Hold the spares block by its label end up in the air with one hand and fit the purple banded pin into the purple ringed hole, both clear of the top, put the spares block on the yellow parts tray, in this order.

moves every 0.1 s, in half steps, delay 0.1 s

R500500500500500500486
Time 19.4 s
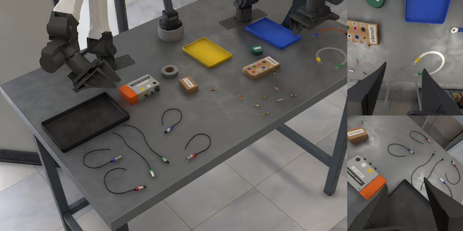C542 R452723537567566466495459409075 L603724598500600500588500548075

R510500503493492500500 L496502498497510500500
R522502506482482503476 L488506494496524501500
R541502511466466508500 L475510491491546502500
R559502518453452511486 L463514488487564503500
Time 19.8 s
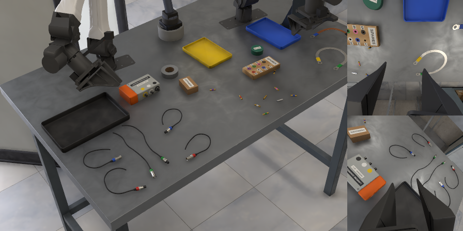C542 R457723538570564467510446416036 L600725597499600497595502530075

R571504523443442511500 L456516486484578502500
R578506526439436512485 L452516484481586502500
R582508528436434512500 L449518483481588502500
R583508529434434513500 L447518483481588502500
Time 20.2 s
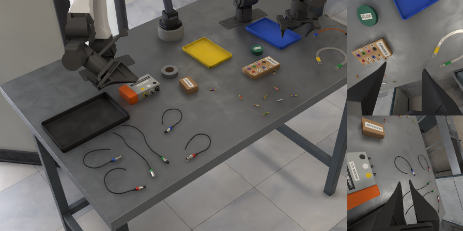C542 R471725543577558473543422454018 L592729594493599487597504476075

R585508528434434513500 L447520483481590502500
R587506524435434514500 L448522485481590502500
R585508522435434514500 L453526485483586501500
R584508524434434513500 L456532486484578502500
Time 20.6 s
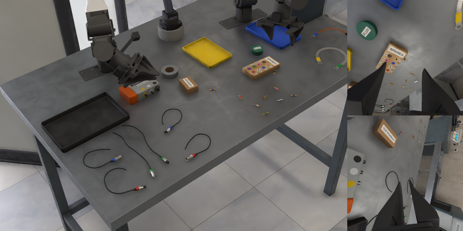C542 R485726547581556483557418504018 L583732592484597483573500431075

R581512526434434513500 L469538489488558501500
R578514526433434514500 L482542496
R577514524435434514500 L494532499497510500500
R580512522434434516500
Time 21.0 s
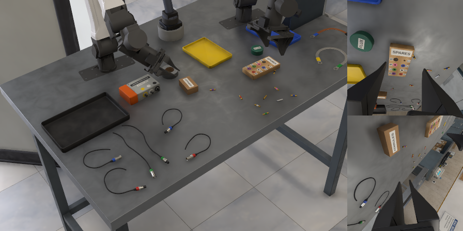C542 R499728552581558494550437559018 L579739591479596483553496416075

R581512521433434514500
R581512521434434513500 L497502500
R577512521437436513500
R575510523439438512500
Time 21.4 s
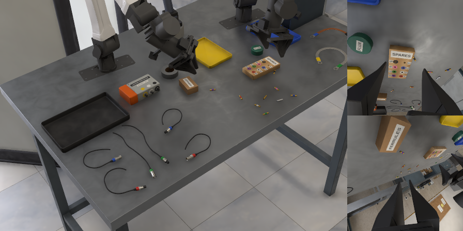C542 R516731557575566503515479596018 L579740591479596483553496415075

R564508521450448511500
R548506516462462509500
R530504510475476507500
R514504505
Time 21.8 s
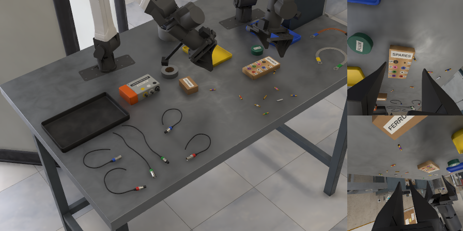C542 R524732559571570504494501600018 L579740591479596483553496415075

R504502502496496501500
hold
hold
L500508503504500502500
L497518510508500504500
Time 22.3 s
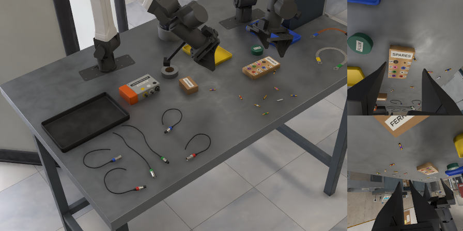C542 R525732560571570504492502600018 L579741591478596484553498415075

L494534512514498505500
L494546512514498505500
L496550508511498504500
L495544504
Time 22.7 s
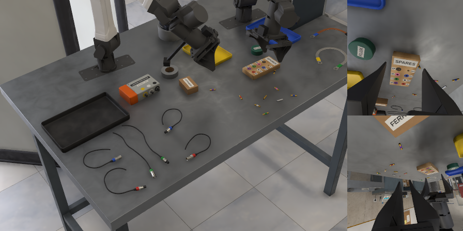C542 R525732560571570504492502600018 L578749593476597491554506416075

L498532501
hold
hold
hold
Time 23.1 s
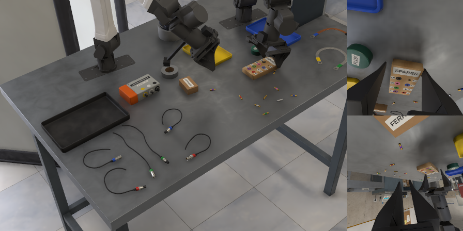C542 R525732560571570504492502600018 L578752593476597491554506416075

L499506498
L500510500501500502460
L500508500501498502460
L498504501500500500460
L498502501500500500490
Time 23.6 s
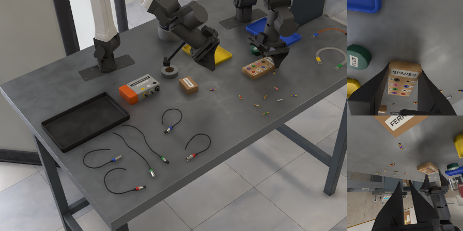C542 R525732560571570504492502600018 L578752593476597491554506416060

L500504500500500500490
L500504500500500500490
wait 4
R496512498502496503500 L500484500
R492528499506494505500 L501464502
R490542500509494505500 L502434499496498498500
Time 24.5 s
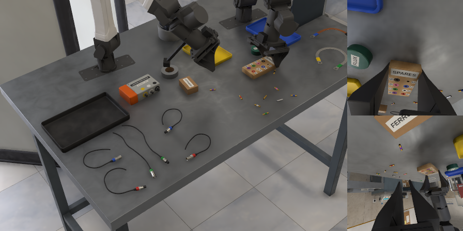C542 R524734560570571506491500600018 L578750593476597492554506416060

R488550501509494505500 L498418494494498495500
R494548502 L493428488485496487500
R498540501 L487448483479496479500
R502524499 L483464475473494475500
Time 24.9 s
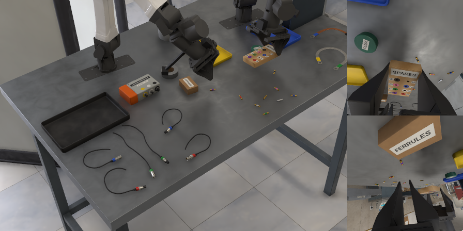C542 R522743560568573511488496599018 L577737591486597481556492417060

L482474471472494474500
L482478471471492472500
R500502500500498500500 L484478472471492472500
L482476471471494472500
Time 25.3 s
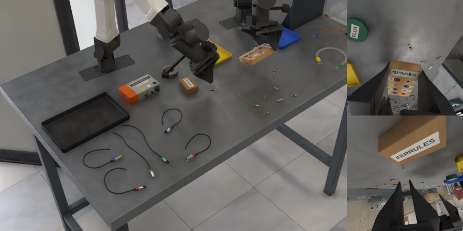C542 R523744560568573511488496599018 L574733586504593464556468423060

L484476469471494472500
L485478471472494474500
L488478474474494477500
L490480480478496481500
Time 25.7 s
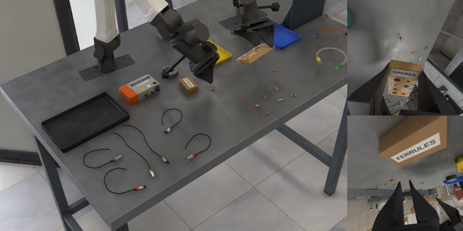C542 R523744560568573511488496599018 L571730582518585451552450431060

L492484486483496488500
L495488491490496493500
hold
L501494494
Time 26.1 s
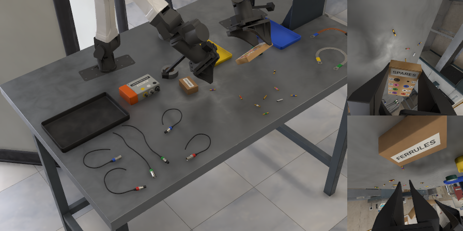C542 R523744560568573511488496599018 L570728581524581446550442435060

hold
R501502502
R498514501
R497528500
R498536501
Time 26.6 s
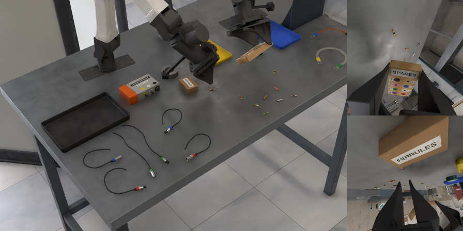C542 R522746560567573511488496599018 L570728581524581446550442435060

R500536500
R500530500
R501524502
hold
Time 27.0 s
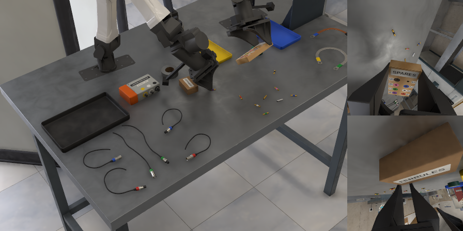C542 R522752560567573511488496599018 L570728581524581446550442435060

R500506500
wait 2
R503502500
R504502499500500500482
hold
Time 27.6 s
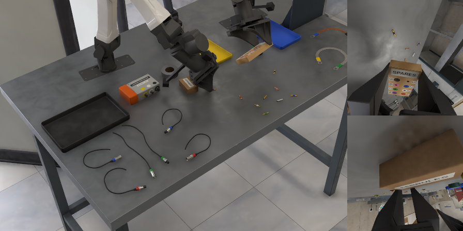C542 R523753560568573511488496599016 L570728581524581446550442435060

hold
hold
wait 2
R498482501507504502500
R501460502512510506500
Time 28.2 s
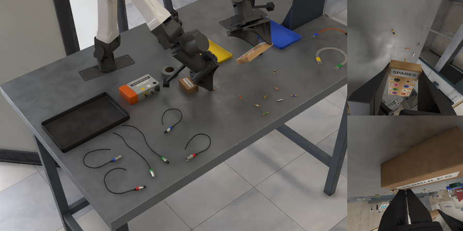C542 R523753559568573511488496599004 L570728581524581446550442435060

R509434508524522512500
R518418514535536519500
R529418521547548525500
R535428526555554528500
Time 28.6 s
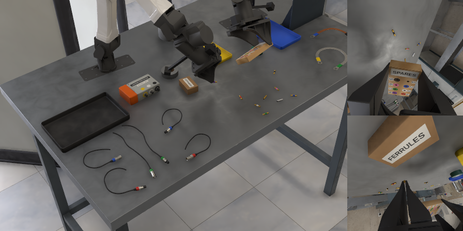C542 R525740561563576513505479598004 L570728581524581446550442435060

R534440527560558532500
R532444526560560532500
R534444527560560532500
R532446528559558530500
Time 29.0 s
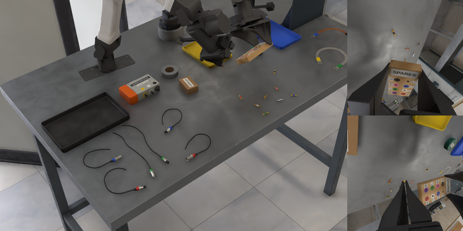C542 R532727566553582522550449569004 L570728581524581446550442435060

R532448528559558530500
R534450527560558532500
R536454523558556529500
R537460519551550527500
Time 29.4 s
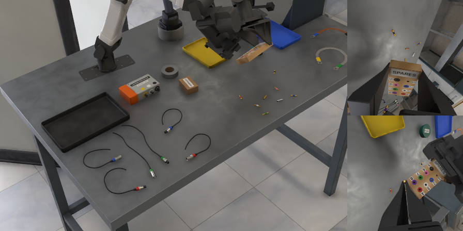C542 R538719571547581534577443530004 L570728581524581446550442435060

R532486506537536519500
R525510490524524512500
R517516492512512506500
R508508494
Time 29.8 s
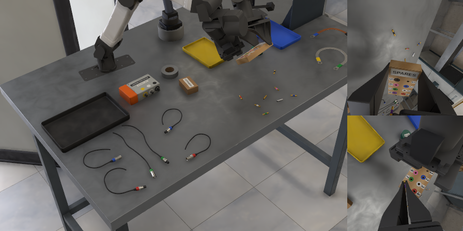C542 R543717571546578541586449499004 L570728581524581446550442435060

hold
hold
R505510494502500499500
R509520488504498499500
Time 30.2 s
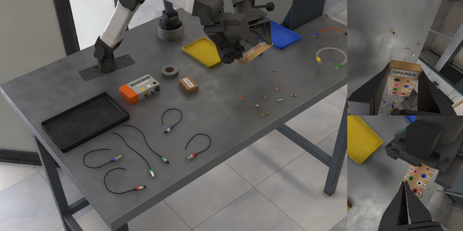C542 R544718571547578541586450498004 L570728581524581446550442435060

R510524490
R510520493
R506512495
hold
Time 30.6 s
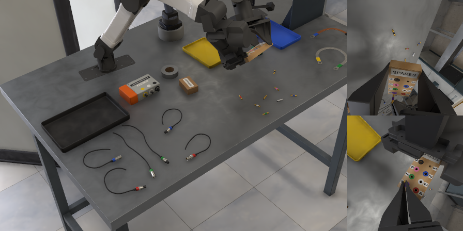C542 R545722569546578543587450498004 L570728581524581446550442435060

hold
hold
R502500496
R504500495
R504502495
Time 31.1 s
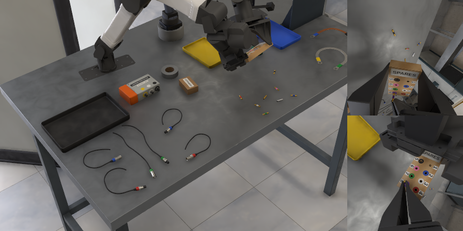C542 R545722568546578543586450498004 L570728581524581446550442435060

R503504498
R503506498
R505508496
hold
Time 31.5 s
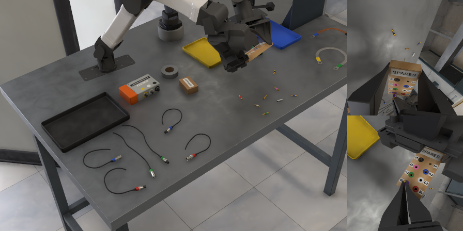C542 R546723568546578543586450498004 L570728581524581446550442435060

hold
hold
R504504499
R506506498
R506506498
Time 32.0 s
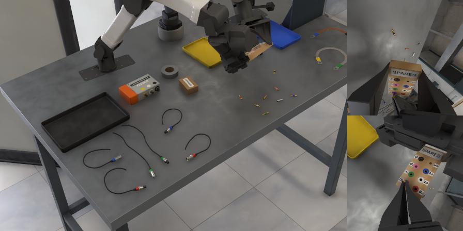C542 R546724568546578543587450498004 L570728581524581446550442435060

R504504499
hold
R503504498
hold
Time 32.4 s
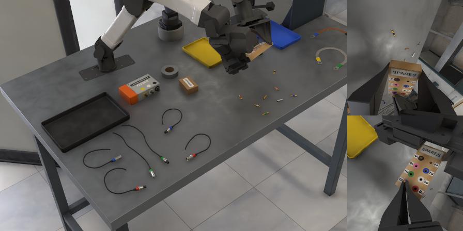C542 R547725568546577543587450498004 L570728581524581447549442435060

hold
hold
R503502498497500500512
hold
hold
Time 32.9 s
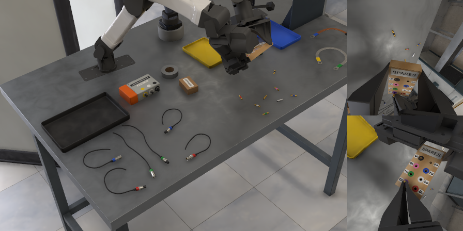C542 R547724568546578543587450498015 L570728581524581447549442435060

hold
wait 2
R492486503
R480466510
R465454510488496497500
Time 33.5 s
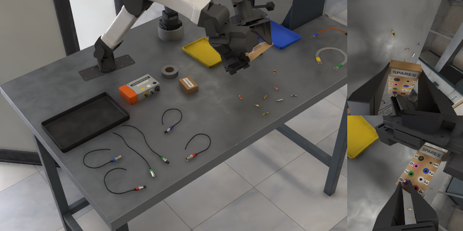C542 R545722568546577543586450498016 L570728581524581447549442435060

R453454501478492494500 L498496494497502500500
R453468488468486492500 L492498496500506500500
R456482479464484492500 L485500504504514502500
R458492469461484492500 L477502510508522504500
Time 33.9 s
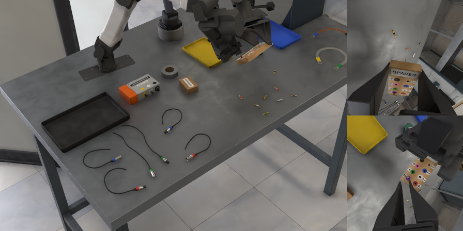C542 R536715566547583530583447516016 L569728582521583448546444431060

R460494465458484492521 L469504516512530503500
R464496462457484490500 L463506518515534503500
R465494464460484491535 L461506518518536504500
R463494465460484491500 L461506518518536504500
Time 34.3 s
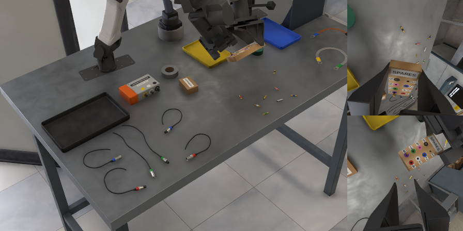C542 R530715560550585515578448536057 L563730585510588453533453418060

R463494465460484491518 L461506518516536505500
R462494466459486489500 L463506518516536505500
R460494465457484490500 L463506518518536504500
R463496465458484492500 L462506519518536504500
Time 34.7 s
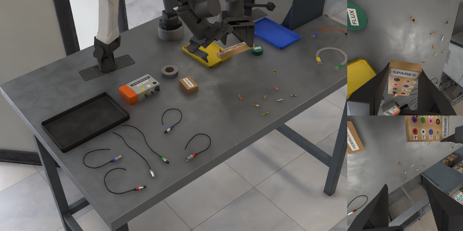C542 R524713554555583498570455556075 L556731589498593464513465407060

R465496464460484491500 L460508521518538504500
R465496464460484491500 L461508522519538505500
R465494464460484491500 L464510522518536507500
R466492466460486491500 L464508522519536505500
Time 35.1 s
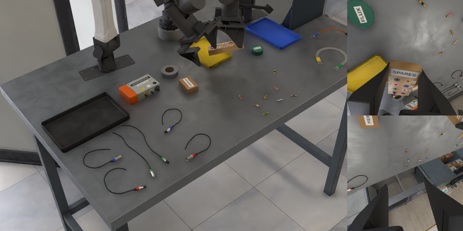C542 R516713547562576481560470574075 L549733595487597480489479403060

R466490468463486491500 L464506522518538504500
R473492475470488493500 L463506521518538504500
R480494480478492497500 L464510522519536505500
R489496489488496497500 L464510522519536505500
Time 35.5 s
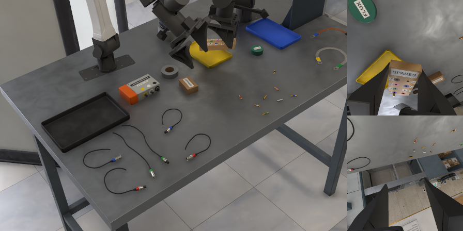C542 R512711543566570472554481582075 L543735599483598495468489406060

R494498495 L466510524519536505500
L463510524519538505500
L463510524519536505500
L467508523518534507500
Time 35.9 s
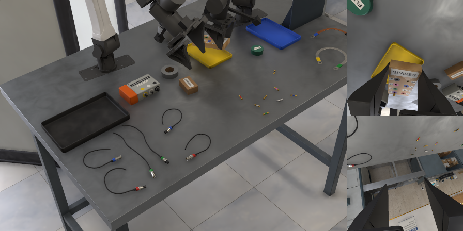C542 R511711542567569471553483583075 L537737603481597512447500415060

L470510520516532505500
L478518514512522503500
L486526508507512502500
L494522505
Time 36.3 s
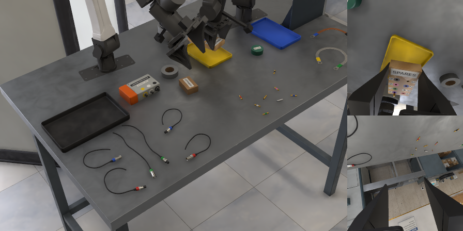C542 R511711542567569471553483583075 L533740606482596523435506424060

L497512502501502502500
L497504500501502502500
L497500500
hold
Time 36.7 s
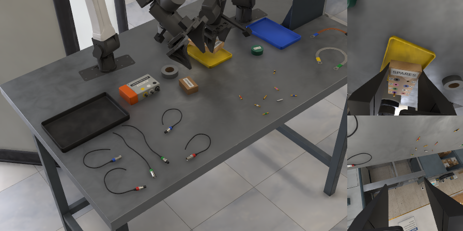C542 R511711542567569471553483583075 L533741606482596523434506425060

L496502501
L494516502
L491530505
L492536506501502502500
L494536505
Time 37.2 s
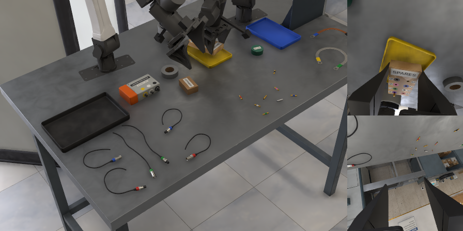C542 R511711542567569471553483583075 L532745607482596523434506425060

L497534502501500502500
L498528501
L498518501
hold
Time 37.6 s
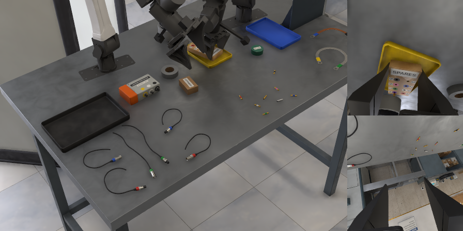C542 R511711542567569471553483583075 L532751607482596523434506426060

hold
hold
L500502503500500500510
hold
L500502500
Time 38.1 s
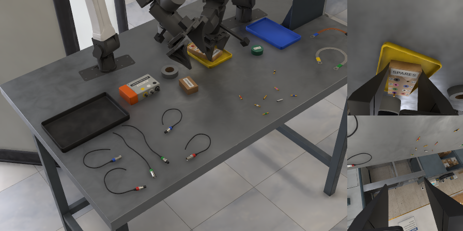C542 R511711542567569471553483583075 L532751607482595523433506426070

hold
L497492500
L497476500
L497456500
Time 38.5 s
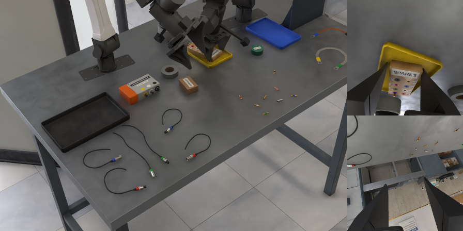C542 R511711542567569471553483583075 L532750607482595524433506426070

L500438500
L504428495500500500505
L507426490
L509436485
